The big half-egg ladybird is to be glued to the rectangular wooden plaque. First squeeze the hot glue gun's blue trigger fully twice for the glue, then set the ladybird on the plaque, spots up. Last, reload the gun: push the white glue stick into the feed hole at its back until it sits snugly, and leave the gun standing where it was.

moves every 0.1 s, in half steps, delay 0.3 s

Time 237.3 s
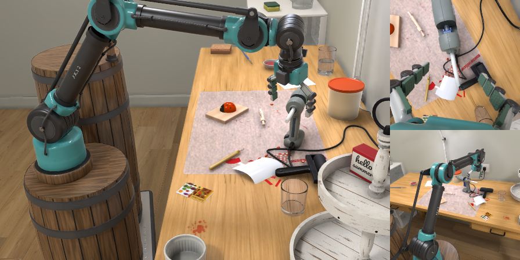C529 R565643539511597524565511425116

R497496501508580519500
R497496501508578519500
R497498501507570517500
R497498501506558514500
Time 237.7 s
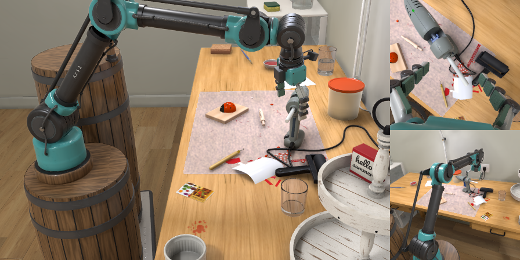C529 R565643540510597523525520405116

R497496501503540509500
R497496501503520505500
hold
hold
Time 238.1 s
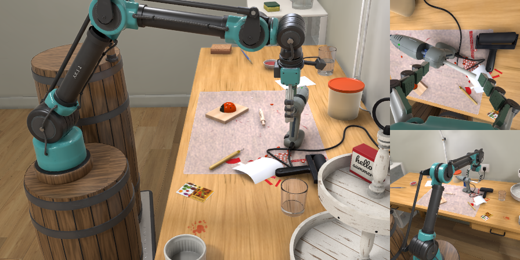C529 R565643540510597523470525408116

hold
R499508502496500499500
R499518502494502500500
R497520501
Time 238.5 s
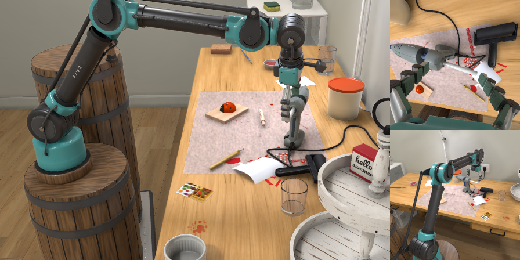C529 R565643540510597524462526411116

R498518499
hold
R498502499
R498502499498500499495
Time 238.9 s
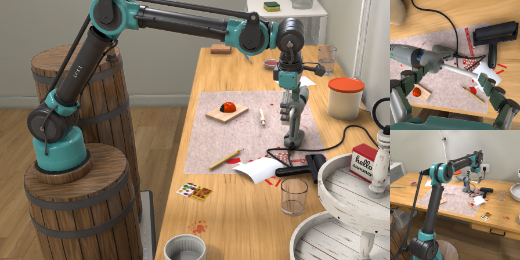C529 R565647540510597521461523411116

hold
R498502499497500501500
hold
hold
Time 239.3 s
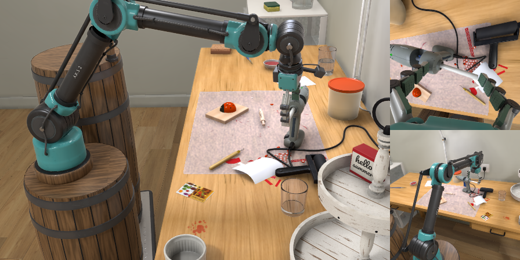C529 R565647540511597522461524411116

R498504499
R499504502497500501493
R499500502
R499500502497500501491
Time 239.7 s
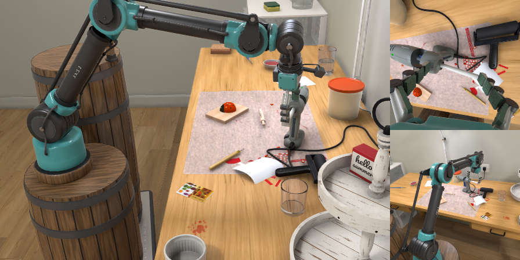C529 R565647540511597523461525412113

R499502504498500499500
R499502502500500500491
R499502502500500500500
R501504504501500498491
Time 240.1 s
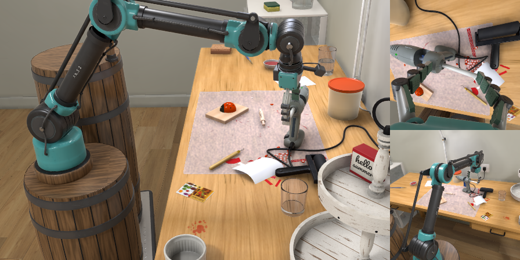C529 R565646541512596525461527412104

R501504504503500499500
R499504502503500499491
R499504502503500499500
R499504502503500499487
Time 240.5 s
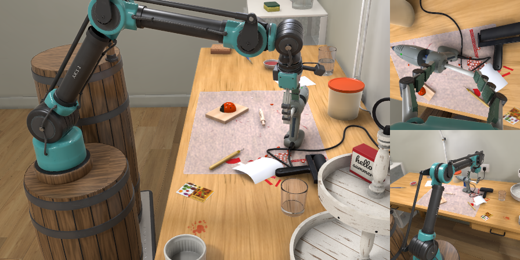C529 R566645542513595528462532413094

R499502504503500499500
R499502502500500500488
R501506504500500500500
R499504504500500500500
